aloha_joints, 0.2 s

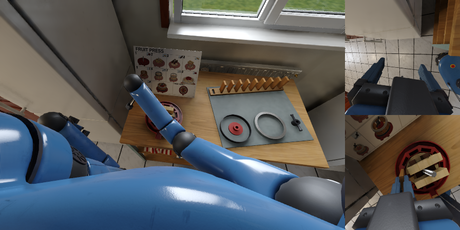R joints -50 38 75 -16 -107 67, 500 188 154, 26 -11 -96, -39 -92 0, 11. L joints 55 -3 137 0 -110 -70, 287 512 168, 23 33 -92, -21 -90 -38, 94. Torso joints 658. Base. Camera 95 9 785, 47 6 -88, 12 -99 0
[0.960, -0.054, 2.395, -0.002, -1.926, -1.223, 1.00, -0.867, 0.666, 1.303, -0.283, -1.869, 1.176, 0.11, 0.658, 0.000, 0.000, 0.000]

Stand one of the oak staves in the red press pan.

[0.960, -0.054, 2.394, -0.002, -1.925, -1.222, 1.00, -0.865, 0.663, 1.300, -0.281, -1.862, 1.174, 0.00, 0.658, 0.000, 0.000, 0.000]
